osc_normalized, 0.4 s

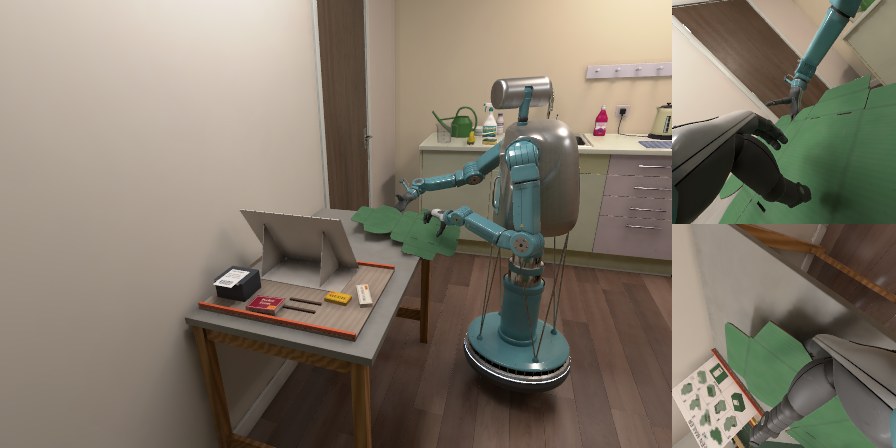R 630 -105 86, 23 95 23, 31 15 -94, 96, tips 15 -12 123, 21 106 124, 4 107 125. L 408 44 48, 41 -31 -86, -66 55 -51, 68, tips 16 -4 124, 21 -87 125, 4 -87 125. Base. Camera 131 1803 771, 37 -85 -37, -93 -37 -6

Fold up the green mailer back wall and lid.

[0.000, 0.000, 0.000, 0.000, 0.000, 0.000, -1.00, 0.000, 0.000, 0.000, 0.000, 0.000, 0.000, 0.000, 0.000, 0.000, 0.118, -0.043, 0.003, 0.278, 0.055, -0.308, -0.38, -0.008, -0.012, 0.001, 0.000, 0.000, 0.000, 0.000, 0.000, 0.000, 0.000, 0.000, 0.000]
